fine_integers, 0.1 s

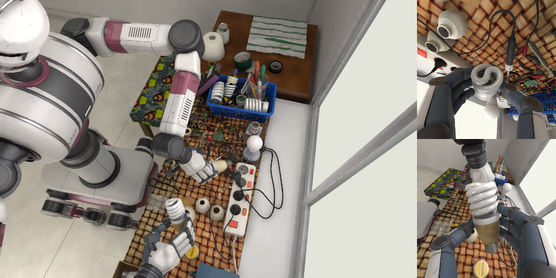R 526 -219 213, 17 90 -41, 94 -2 34, 39, tips 0 -28 145, 23 29 147, 0 29 146, -23 26 146. L 563 -5 116, 44 14 -89, -52 84 -12, 43, tips 0 30 145, 23 -28 146, 0 -31 146, -23 -28 146. Camera 653 -330 947, -12 47 -88, 98 20 -2
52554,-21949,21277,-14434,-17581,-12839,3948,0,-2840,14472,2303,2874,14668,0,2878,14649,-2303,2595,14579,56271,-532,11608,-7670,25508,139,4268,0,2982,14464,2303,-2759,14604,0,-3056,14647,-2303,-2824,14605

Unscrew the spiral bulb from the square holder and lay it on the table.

52543,-21929,21269,-14432,-17568,-12834,2466,0,-1920,14232,2303,2262,14550,0,2263,14548,-2303,2300,14514,55745,-2580,8591,-5091,26603,840,2773,0,1816,14172,2303,-2237,14467,0,-2448,14548,-2303,-2246,14454
